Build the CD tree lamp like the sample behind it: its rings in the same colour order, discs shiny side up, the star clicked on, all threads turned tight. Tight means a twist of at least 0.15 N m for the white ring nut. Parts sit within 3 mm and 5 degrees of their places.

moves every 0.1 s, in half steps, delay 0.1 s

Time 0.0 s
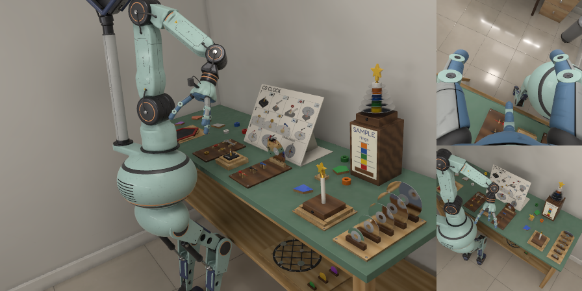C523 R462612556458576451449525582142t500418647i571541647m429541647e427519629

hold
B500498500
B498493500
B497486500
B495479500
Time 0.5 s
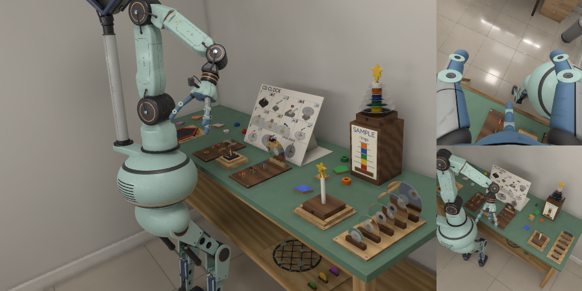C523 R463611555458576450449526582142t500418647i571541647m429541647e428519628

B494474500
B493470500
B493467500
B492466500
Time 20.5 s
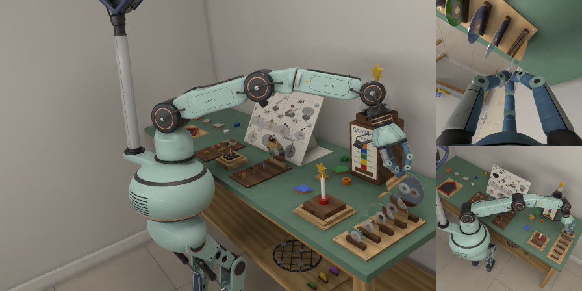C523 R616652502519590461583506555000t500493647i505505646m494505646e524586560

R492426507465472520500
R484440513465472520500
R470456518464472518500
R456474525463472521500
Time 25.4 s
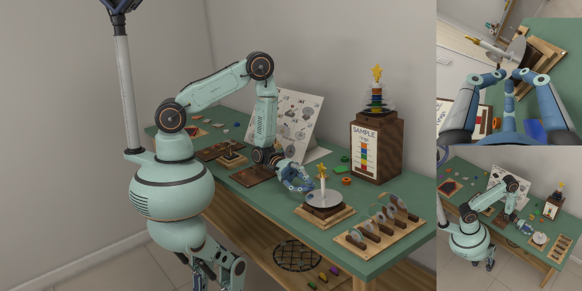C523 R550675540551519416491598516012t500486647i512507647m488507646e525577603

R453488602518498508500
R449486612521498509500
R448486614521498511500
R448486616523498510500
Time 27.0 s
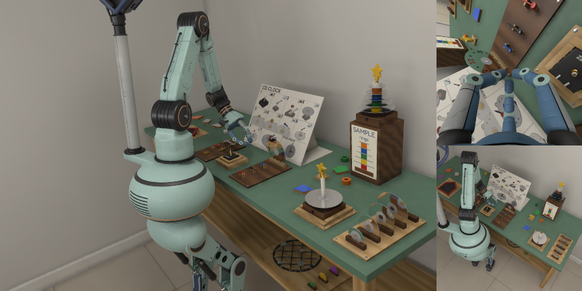C523 R505665637544575451464565567012t500486647i512507647m488507646e465537640

R450488616523498510500
R451486618524496512500
R457488622526496511500
R472494622525496510500
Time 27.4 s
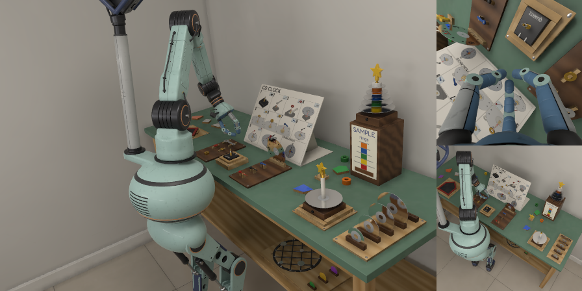C523 R495663659540584463459552575012t500486647i512507647m488507646e460535641

R488498625526496511500t500494500i505503500m494503501
R507502628526496511500t500483500i515508500m485509501
R524506624526496511500i514508500m486508500
R542512619525496510500
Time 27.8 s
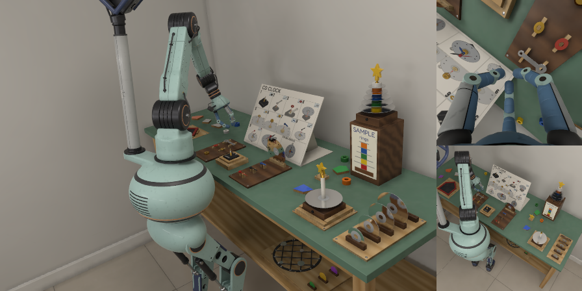C523 R492663690533593482454532582030t500476647i519511647m480511647e460540647

R557514613525496510500
R564516610525496510500
R570518608525496510500
R571520607524496508500
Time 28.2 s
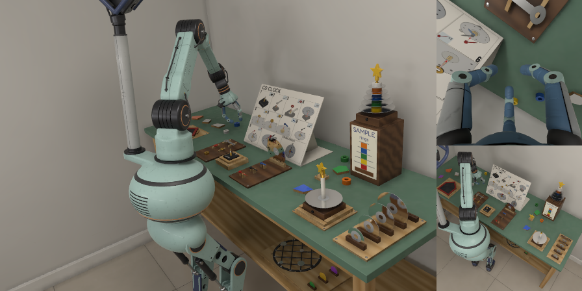C523 R503666715526597499450514585045t500469647i527515647m473515646e468550655

R571520607524496508500
R571518606524496508500
R570518604524496508500
R565522597522498507500
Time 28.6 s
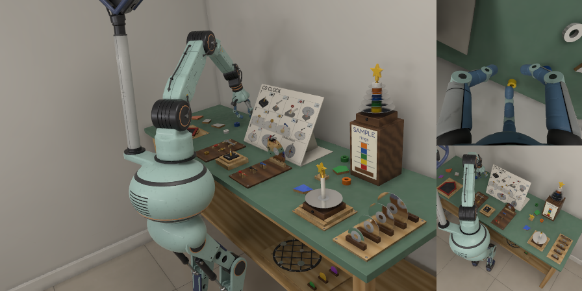C523 R517670739519597516447497585046t500469647i527515647m473515646e476566663

R556526584519498505500
R539532558514498503500
R525534531507498502500
R512522515
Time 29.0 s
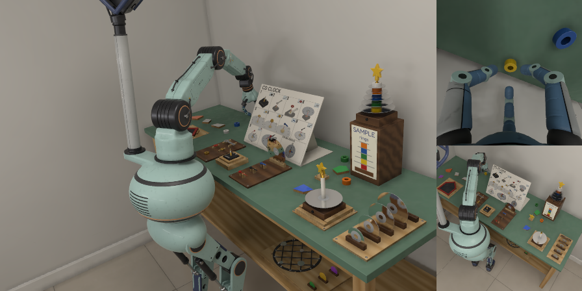C523 R526675754515596526447486583046t500469647i527515647m473515646e481579667

hold
hold
R502500499
hold
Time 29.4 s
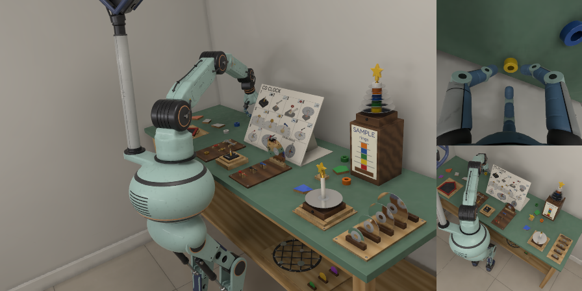C523 R528678756514595527446485583046t500469647i527515647m473515646e482583668

hold
R500514504
R498526507
R499534509
R502534510
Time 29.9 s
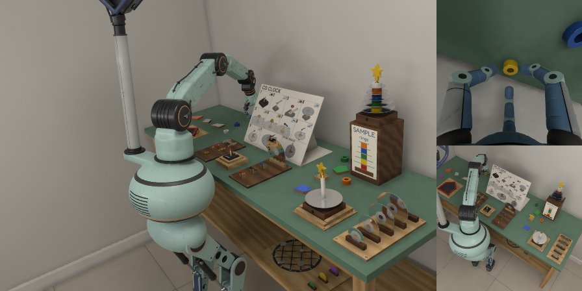C523 R528681756514595527446485583046t500469647i527515647m473515646e482586669

R504530509
R503524507
R501514504502500499500
hold
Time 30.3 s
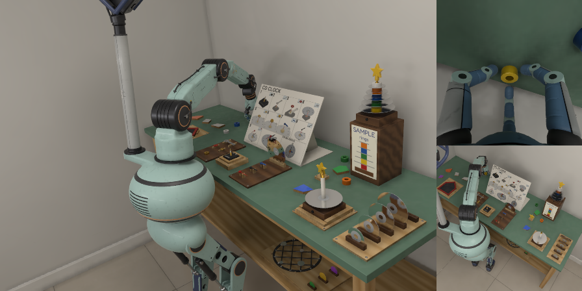C523 R528688758514595527446485583045t500469646i526515647m473515646e483592671

hold
Rt500504500i496498500m504498500
hold
Rt500504500i496497500
Rt500504500i496497500m504498500
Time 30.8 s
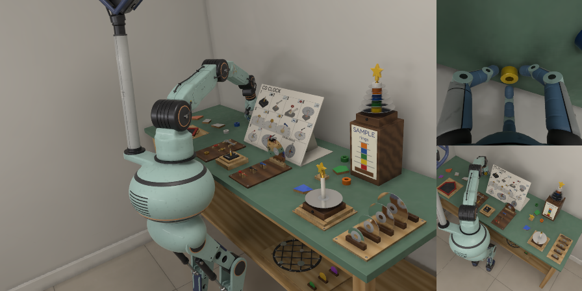C523 R528688758515595527446484583040t500472646i524514646m476514646e483592671

Rt500504500i496497500m504498500
Rt500504500i496497500m504498500
Rt500504500i496498500m504498500
Rt500504500i496498500m504498500
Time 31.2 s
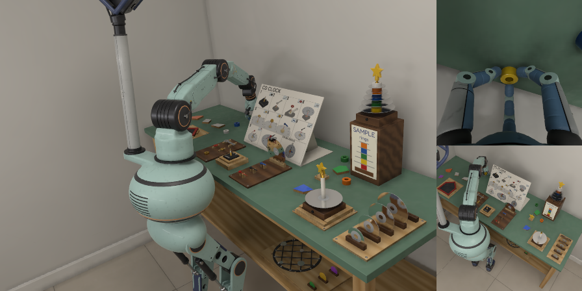C523 R528688758515595527446484583030t500476646i519511646m480512646e483592671

Rt500501500i497498499m503498499
Rt500505498i492495496m508495496
Rt500509496i487492493m513492493
Rt500510496i487492493m514493493
R500502500t500509496m513493494
hold
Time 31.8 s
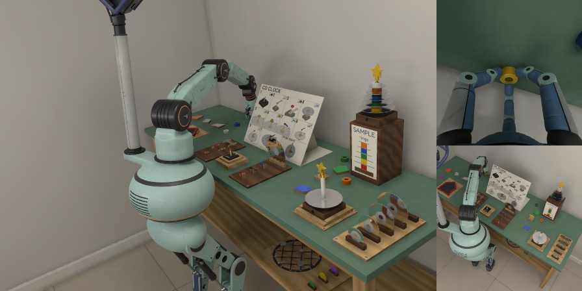C523 R528688758515595528446484583026t500478646i517510646m481510646e483592671

hold
R498480494
R494456485500502500500
R487438462500508500500
R477432436500514500500
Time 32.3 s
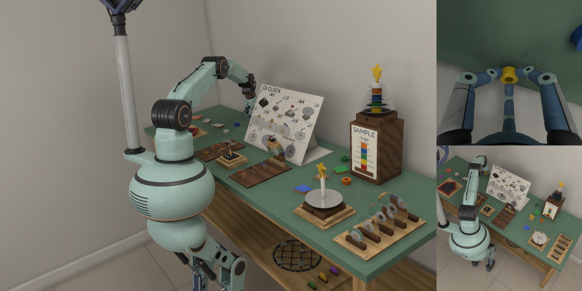C523 R528684757515595528447484583026t500478646i517510646m481510646e482587670

R469428415500518500500
R466428406498520501500
R466428400498522501500
R465430398498522501500
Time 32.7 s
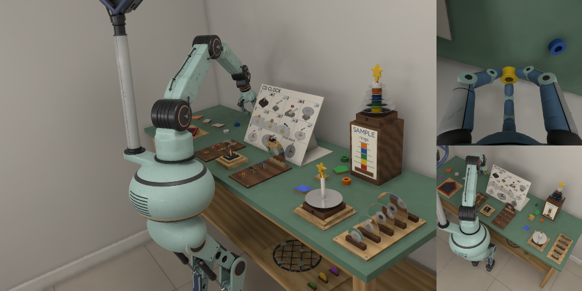C523 R521667737519595526459484590026t500478646i517510646m481510646e476555655

R467430397498522501500
R467430399498522501500
R469430396496522501500
R474436394496522501500
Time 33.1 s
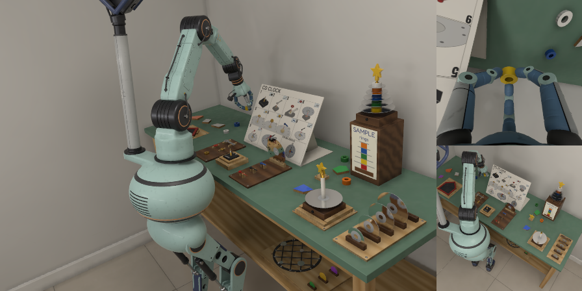C523 R515653718523595523473484595026t500478646i517510646m481510646e470540643

R483442389498524501500m513495494
R491450383498526501500
R503462379498524501500
R512472380498524501500
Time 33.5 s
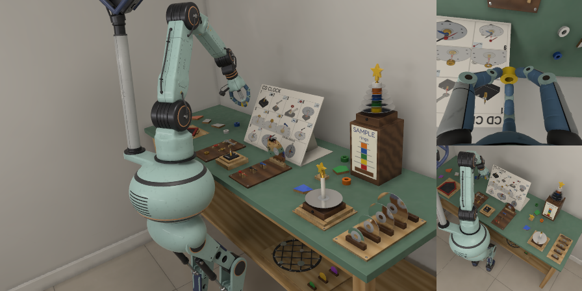C523 R510640690526595518492484598026t500478646i518510646m482511646e459525619

R522484378498524501500
R531492374496524501500
R538498376496524501500
R541500377498522501500
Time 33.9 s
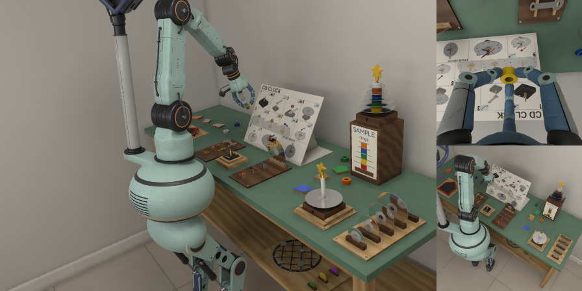C523 R514637667528595514507484598026t500478646i518510646m482511646e454521608

R541502377498522501500
R541502377497524499500
R541502377497524499500
R539502378498522501500
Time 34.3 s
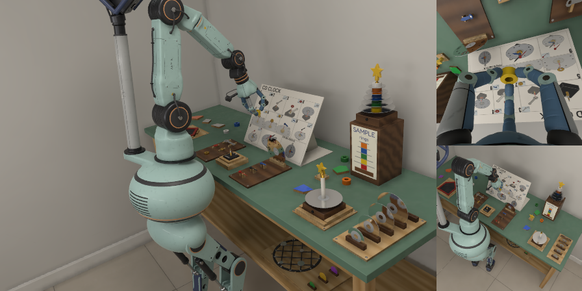C523 R523637637530595508525484595026t500478646i518510646m482511646e449519600

R541504377498522501500
R541504377497522499500
R540502375497522499500
R542502375497524499500
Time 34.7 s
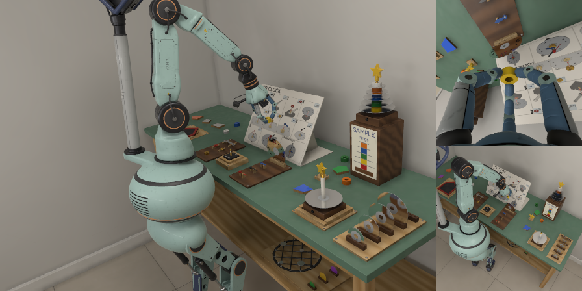C523 R531638611530595503540484590026t500478646i518510646m482511646e450519600

R542504375498524501500
R542504375496522501500
R540502375496522500500
R539502373497524499500
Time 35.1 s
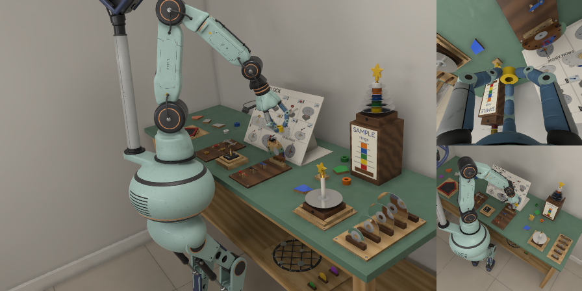C523 R540639584530595498555485582026t500478646i518510646m482511646e460520598

R541504373497524499500i487494493m512493494
R542504375498522501500
R542504375498522501500
R540504375497522499500
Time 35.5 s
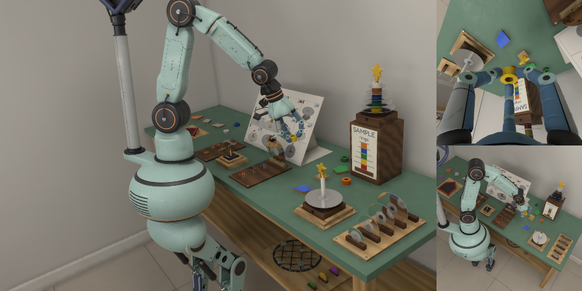C523 R547639561529596494566485573026t500478646i517510646m481510646e469523592

R539502373497524499500
R540502375497524499500
R537504385497520499500
R533506397498518501500
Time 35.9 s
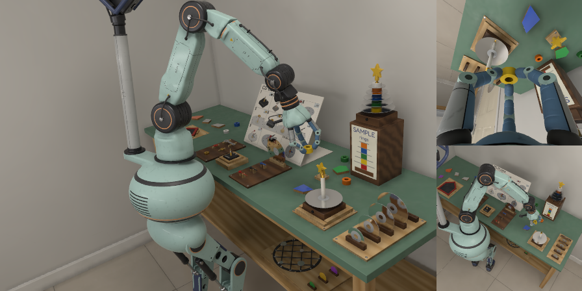C523 R556640532527595488579485560026t500478646i517510646m481510646e483530577

R524516429497514499500
R514524458
R504518483499502498500
hold
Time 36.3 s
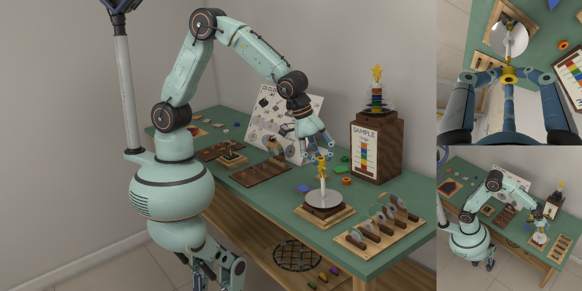C523 R561643518526595485583485554026t500478646i517510646m481510646e488534571

R500500500i488493494m513495494
hold
hold
hold
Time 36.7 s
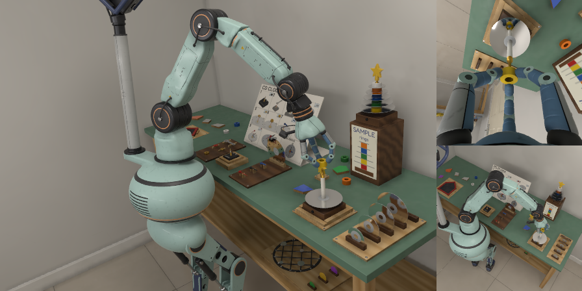C523 R561644518527595485583485553026t500478646i518510646m482511646e488534571

R503518501498500501500t500506498i491496497m508497497
R503536503
R503546501498500501500
R500550500i490495496m508496497
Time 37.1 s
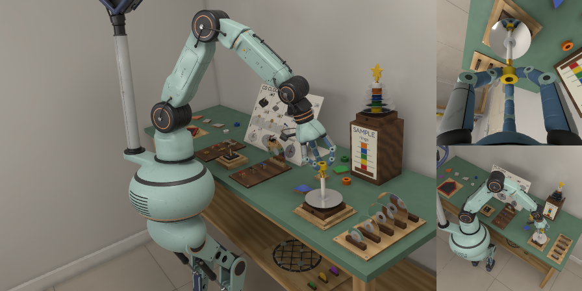C523 R561649518526595484583486553027t500478646i518510646m482511646e491537570

R498558501
R501566502
R503570501
R500570500
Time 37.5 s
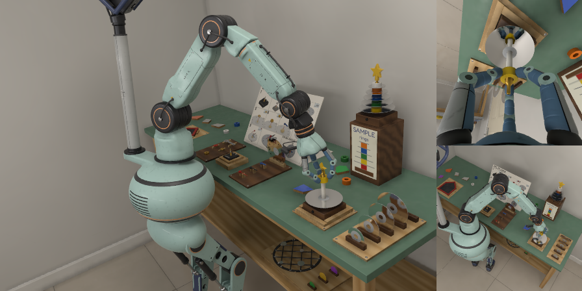C523 R561660518526595484583486554027t500478646i518510646m481511646e495541567

R500558500
R500540500t500504498i493496497m507497497
R500520500t500501499i498499499m502499499
Rt500499500i501501500m499501500
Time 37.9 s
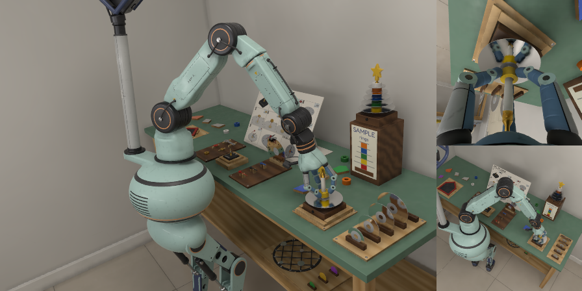C523 R561673518526595484583486553027t500478646i518510647m481511646e501547564

Rt500497500i503502500m497502500
Rt500495500i504503500m496503500
hold
Rt500498500i504502500m497501500
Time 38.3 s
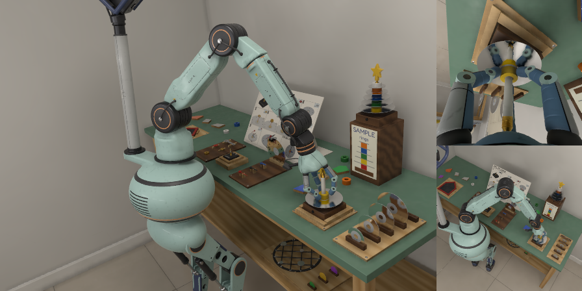C523 R561673518526595484583486554033t500475646i521512647m479513646e501547564

Rt500499500m498501500
Ri502501500
Rt500499501
hold
hold
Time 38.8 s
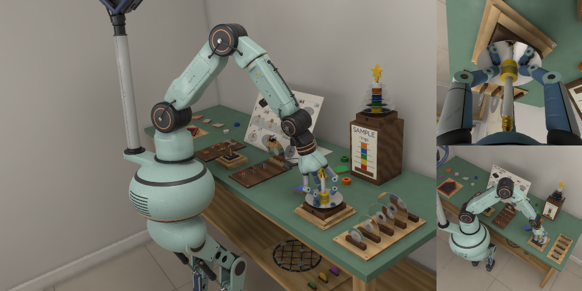C523 R561673518526595484583486553041t500471647i525514647m476514646e501547564

R498478501
R500450500
R500422500
R502408499
R516408492498502501500
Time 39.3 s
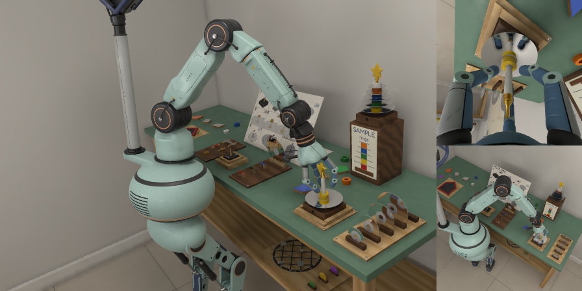C523 R561663518526595484583486554041t500471647i525514647m476514646e497542566

R540422480494502502500t500506500i495497500m504498500
R573464467491502504500
R600508455489502504500t500506500m504498500
R613530448486504503500t500502499i498499499m501499499
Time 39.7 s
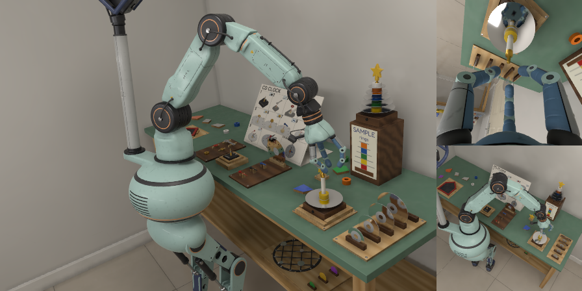C523 R569648514525595480584489553034t500475647i522512647m478513646e495540568

R613532448484504504500t500505498i494497498m505497498
R604528453486502503500t500501500i499500500m502499500
R592528460487502501500t500500501m501499501
R562532467489502500500t500498501i502501501
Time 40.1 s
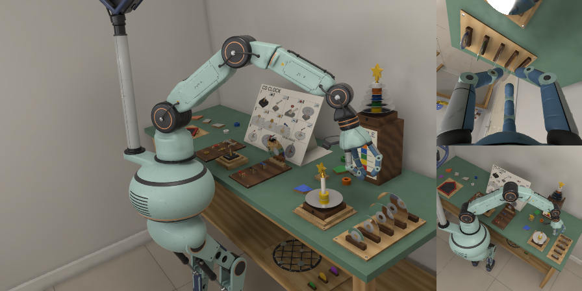C523 R593654503520593471586498552025t500480646i517510646m482511645e511560561

R538534477
R517520489
hold
R500500500
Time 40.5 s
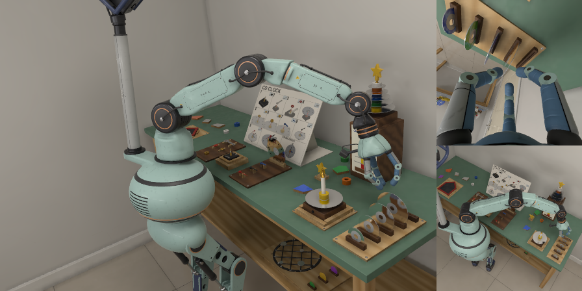C523 R603660498519592466586501551028t500478647i519511646m481511647e518574558

hold
R501504497
R506518493
R511532489
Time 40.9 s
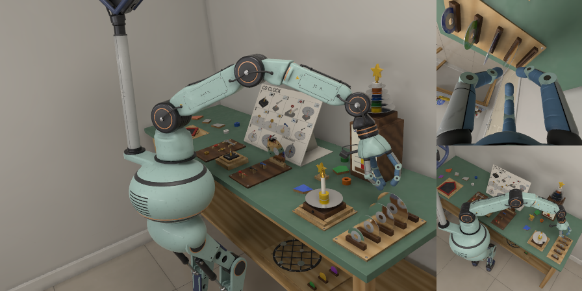C523 R603660498520592466586500551028t500478647i519511646m481511647e518574558

R509538486
R506534487
R502520493
hold
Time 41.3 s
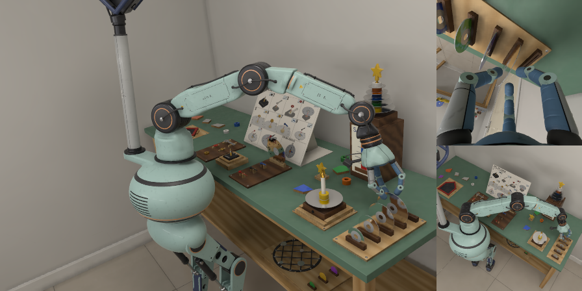C523 R605668495520592466586500551028t500478647i519511646m481511647e520581555

R500500500
Rt500505500i496498500m504498500
hold
Rt500505500i496497500m504497500
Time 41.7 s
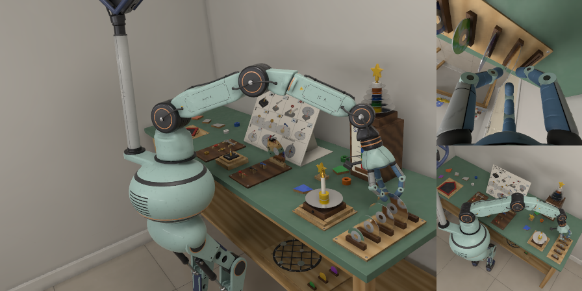C523 R605668495520592466586500551024t500480647i518510647m482510647e520581555

Rt500505500i496497500m504497500
Rt500505500i496497500m504497500
Rt500505500i496498500m505498500
Rt500505500i495498500m505498500
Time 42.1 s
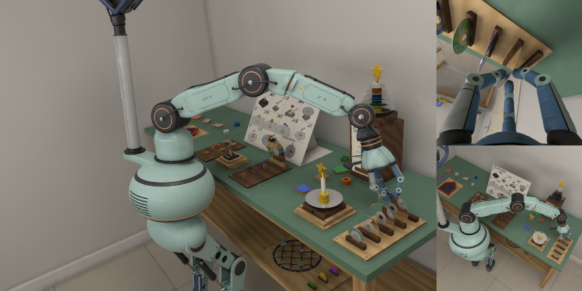C523 R605668495520592466586500551013t500487647i513507647m487507647e520581555

Rt500505500i495498500m505498500
Rt500505500i495497500m505497500
Rt500502500i495497500m505497500
Rt500500499i500499499m505496499
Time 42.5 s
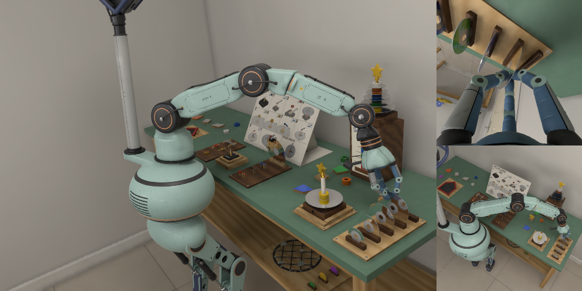C523 R605668495520592466586500551003t500491647i508506647m492506648e520581555

Rt500506497i494496496m506495496
Rt500512494i488492492m511493492
Rt500516492i484490489m514491489
hold
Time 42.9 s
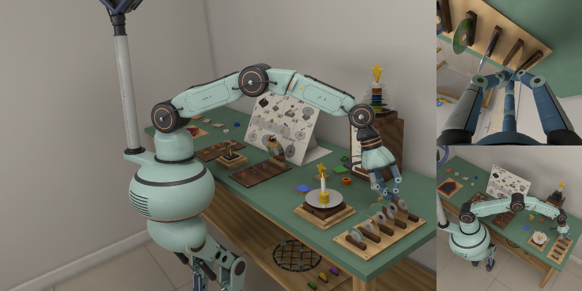C523 R605668495520592466586500551000t500492647i507504646m494504647e520581555

Rm514490490
hold
Ri486490490
hold
R500496500
R500478500
R498456501499498503500
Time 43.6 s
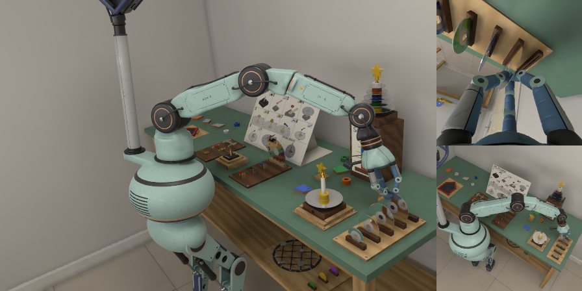C523 R605666495520592466586500551000t500493647i506505646m494505646e520580555

R494442507491494510500
R488438513481490518500
R483438522473484525500m513489490
R479436523468482529500
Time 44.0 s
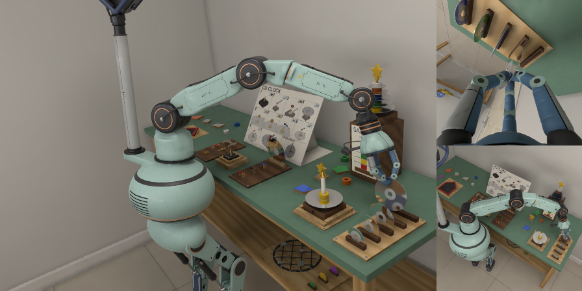C523 R602655497514590459582513556000t500493647i506505646m494505646e519575558

R474442527465480533500
R470452533464480533500i487489491
R463466538464480533500
R458480542464482533500
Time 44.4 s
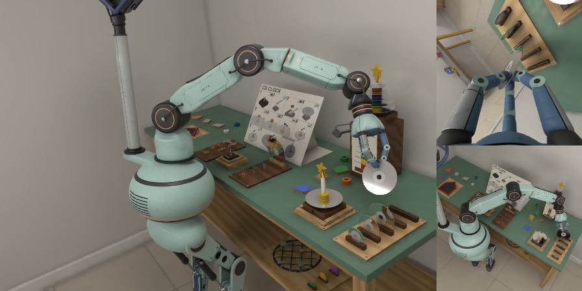C523 R596643502502578438566546560000t500492647i506504646m494504646e518567569

R453494546464482533500
R450504549466482534500
R447508551466480534500
R445510551464480533500
